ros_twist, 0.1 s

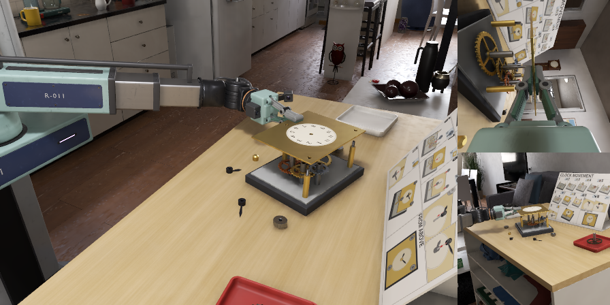R 728 320 115, 91 -42 2, -2 1 100, 2. Base. Camera 996 -444 489, -44 75 -50, 87 50 -1

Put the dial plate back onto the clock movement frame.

twist: {linear: {x: 0.001, y: -0.002, z: -0.047}, angular: {x: 0.00, y: 0.00, z: 0.00}}
gripper: {position: 0.000}
cmd_vel: {linear: {x: 0.000, y: 0.000}, angular: {z: 0.00}}
